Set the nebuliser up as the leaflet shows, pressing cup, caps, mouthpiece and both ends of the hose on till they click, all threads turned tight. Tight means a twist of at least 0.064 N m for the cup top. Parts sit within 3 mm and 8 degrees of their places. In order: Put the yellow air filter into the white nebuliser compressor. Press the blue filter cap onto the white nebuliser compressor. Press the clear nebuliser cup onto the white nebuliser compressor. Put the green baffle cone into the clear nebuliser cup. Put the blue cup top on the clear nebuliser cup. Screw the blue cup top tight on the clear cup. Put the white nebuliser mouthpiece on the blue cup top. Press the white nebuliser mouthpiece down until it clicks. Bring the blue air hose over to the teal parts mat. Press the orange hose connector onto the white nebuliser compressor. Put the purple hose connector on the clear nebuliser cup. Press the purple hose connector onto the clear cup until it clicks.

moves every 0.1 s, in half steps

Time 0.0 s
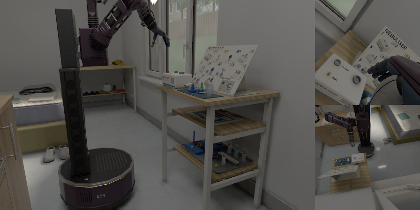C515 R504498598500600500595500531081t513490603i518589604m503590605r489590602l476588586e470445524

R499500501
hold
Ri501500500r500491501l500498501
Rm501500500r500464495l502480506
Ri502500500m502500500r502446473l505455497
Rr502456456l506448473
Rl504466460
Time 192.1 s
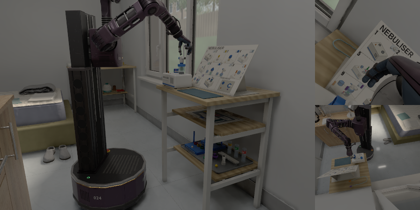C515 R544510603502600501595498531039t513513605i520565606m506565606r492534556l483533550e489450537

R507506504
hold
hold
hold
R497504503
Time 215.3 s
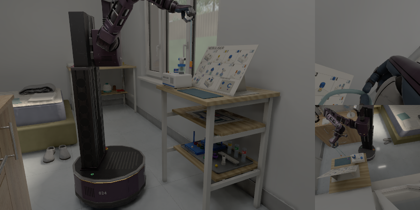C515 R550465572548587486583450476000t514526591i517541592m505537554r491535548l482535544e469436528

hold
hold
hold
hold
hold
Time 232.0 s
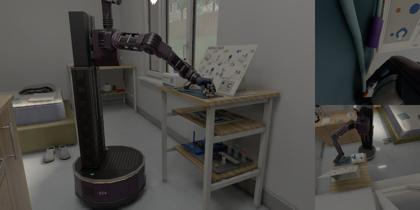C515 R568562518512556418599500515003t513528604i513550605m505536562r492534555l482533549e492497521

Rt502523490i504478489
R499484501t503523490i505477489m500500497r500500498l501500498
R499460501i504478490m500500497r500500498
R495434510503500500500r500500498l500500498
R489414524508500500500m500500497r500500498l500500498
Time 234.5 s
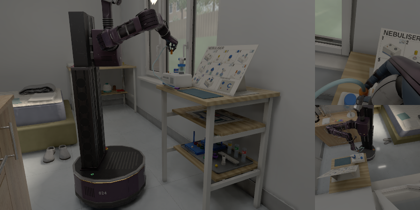C515 R523507616493586551599500515002t513529604i513550605m506538553r492535547l482535543e490470523

R488590525513500502500e520560503
R494602511e517566503
R497592503e510560496
R497574500e506548497
R497548500
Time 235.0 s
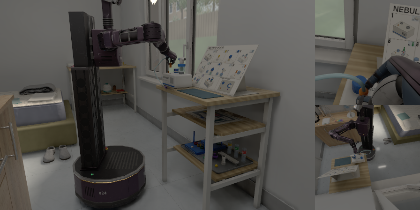C515 R522529618492584554599500515002t513529604i513550605m506538553r492535547l482535543e494484524

R499522501
R499506501500500500500
hold
R499498501
hold
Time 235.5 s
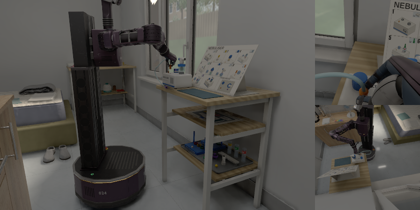C515 R521530618492584554599500515002t513529604i513550605m506538553r492535547l482535543e494486524

hold
hold
hold
hold
hold
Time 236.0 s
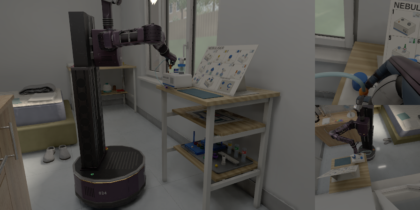C515 R522530618492584554599500515002t513529604i513550605m506538553r492535547l482535543e494486524

hold
hold
hold
hold
R496502504503500500500
R490504507t504525489i505474487r499501500
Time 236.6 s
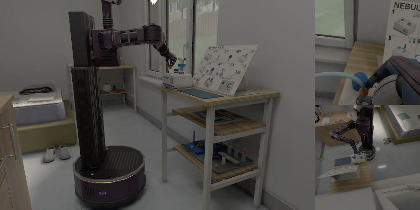C515 R521530618492583555599500515002t513529604i513550605m506538553r492535547l482535543e494487524

R488504508503500500500t504526488
R488504508503500500500
R488504508504500499500i505474486
R487506507504500499500
R493510504503500500500
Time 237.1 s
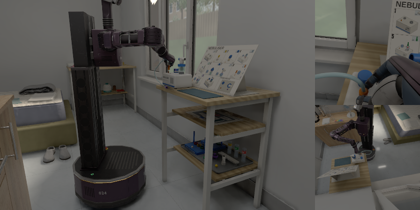C515 R519531620492581557599499515002t513529604i514549605m506538553r491536547l482535543e494490524

R497514503
R499514501
R499514501
R499514501
R499516501
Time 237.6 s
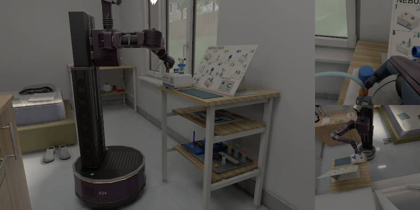C515 R518535620492581558599499515002t513528604i513549605m506538553r491536547l482535543e494492524

hold
hold
hold
hold
R499508501
R499510501
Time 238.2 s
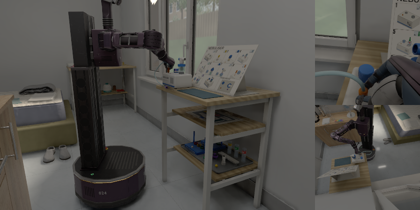C515 R518536620492581558599499515002t514528604i514549605m506538553r491536547l482535543e494493524

R499514501
R499518501
R499520501
R499522501
hold
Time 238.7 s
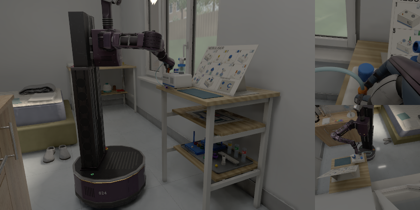C515 R519537620493581558599498515002t517529604i514549605m506538553r491536547l482535543e494495523

R497518503
hold
hold
hold
hold
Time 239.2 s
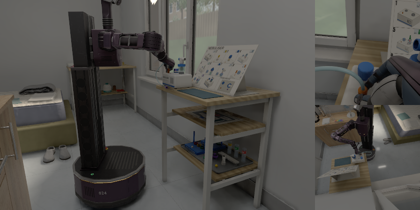C515 R519538620493581558599498515002t517529604i514549605m506538553r491536547l482535543e494495523

R497504503
R497496503
R498492504
hold
R499494501
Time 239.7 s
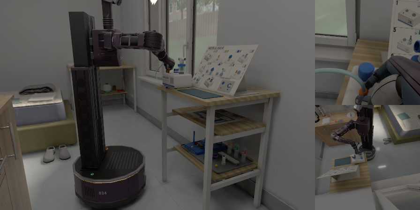C515 R519537620492581558599499515002t514528604i513549605m506538553r491536547l482535543e494494524

hold
hold
R497498500t501514495i502486495
Rt500501500i500500501
Rt500498500i500502500
R499496501t500496500i500503500
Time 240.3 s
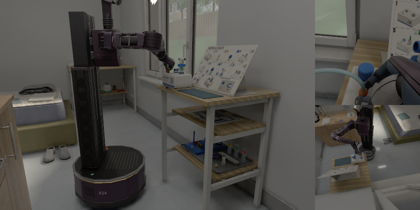C515 R519537620492581558599499515005t514527605i513552606m506538553r491536547l482535543e494494523

R500488497t500489499i500510499m500500502r500500501l500500501
R499478490t499485500i500517499m500497504r500499504l500499504e493478487
R499466482t499489500i500512500m500499506r500499503
R502454479m500500505r500499505l500499502
R502446484m500501505r500500503l501499503
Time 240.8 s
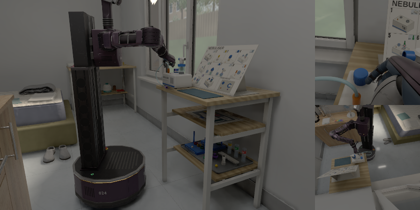C515 R519530616492581558599499515026t513513604i513566605m506536558r491535551l481534546e492489520

R499442496497498497500i500499500m500500504e492452494
R497432503488492490500r500500502e496434507
R497428506476486481500l500500501
R497452506465480472500l500500502
R496486507461478465500r500500501
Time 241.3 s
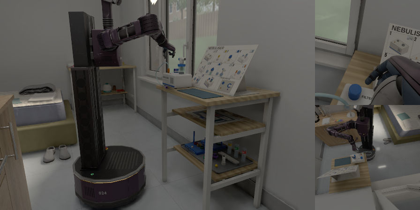C515 R519515615498589546597490524026t513512604i513566605m506536562r491535554l482533549e491474522

R496514507461478462500
R496528507466482464500r500499501
R497538506477488472500
R496540504488494484500
R497526503e507510504
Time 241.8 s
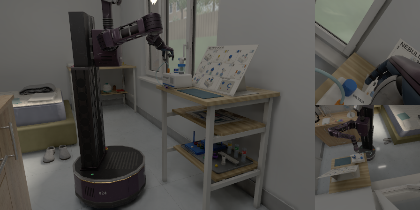C515 R519522616518595524587474541026t513512604i513566605m506536562r491534555l482533550e495474528

hold
hold
R499500501
hold
hold
B500501499
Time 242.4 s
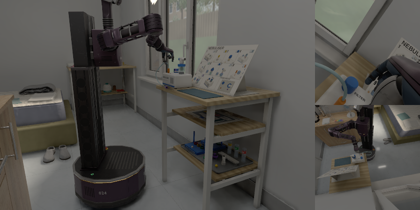C515 R519524615518595524587473541026t513512604i513566605m506536562r491534555l482533550e495474529

B497504492
B491511480
B484519465
B478527451
B475534441
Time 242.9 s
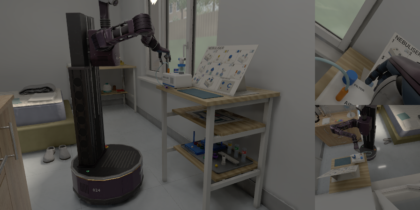C515 R514524612520595522591473533026t513512604i513566605m506536562r491534555l482533550e482474529

B472539432
B470541426
B469541426
B470541428
B471539432
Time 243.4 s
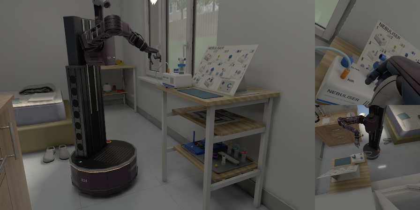C515 R496523607526595515596473505026t513512604i513566605m506536562r491534555l482533550e445474535

B474535438
B479528449
B484521462
B490513476
hold
